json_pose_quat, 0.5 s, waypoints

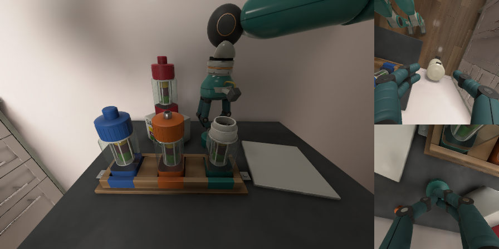R 457 -226 66, 0 1 -100, 8 100 1, 0, tips 0 -6 144, 12 3 145, -12 6 145. L 376 261 228, -8 4 -100, 15 99 3, 65, tips 0 41 145, 12 -40 147, -12 -40 147. Base. Head -22 30. Camera 192 -34 257, 80 -33 -50, -38 -92 0
{"right": {"position": [0.457, -0.226, 0.066], "rotation": [0.000, -0.040, -0.999, -0.003], "gripper": 0.000, "thumb": [0.000, -0.006, 0.144], "index": [0.012, 0.003, 0.145], "middle": [-0.012, 0.006, 0.145]}, "left": {"position": [0.376, 0.261, 0.228], "rotation": [0.039, -0.073, -0.996, -0.016], "gripper": 0.065, "thumb": [0.000, 0.041, 0.145], "index": [0.012, -0.040, 0.147], "middle": [-0.012, -0.040, 0.147]}, "base": [0.000, 0.000, 0.000], "head": [-0.392, 0.524]}

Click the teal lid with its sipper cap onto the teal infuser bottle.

{"right": {"position": [0.457, -0.227, 0.072], "rotation": [0.000, -0.040, -0.999, -0.002], "gripper": 0.026, "thumb": [0.000, -0.022, 0.146], "index": [0.012, 0.021, 0.147], "middle": [-0.012, 0.021, 0.146]}, "left": {"position": [0.376, 0.261, 0.230], "rotation": [0.037, -0.073, -0.997, -0.016], "gripper": 0.066, "thumb": [0.000, 0.042, 0.145], "index": [0.012, -0.041, 0.147], "middle": [-0.012, -0.041, 0.147]}, "head": [-0.390, 0.525]}
